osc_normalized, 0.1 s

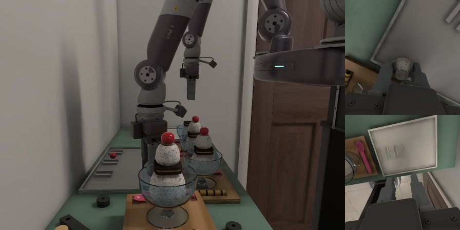R 338 -302 169, 0 0 -100, 0 -100 0, 31. L 480 132 41, 0 -1 -100, 38 -92 1, 36. Base. Camera 448 701 272, -3 -98 -18, -100 3 1

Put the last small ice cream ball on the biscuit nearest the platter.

[0.000, 0.002, 0.001, 0.000, 0.000, 0.000, 0.35, -0.046, -0.100, 0.087, 0.004, 0.001, -0.049, 0.28, 0.000, 0.000, 0.000]
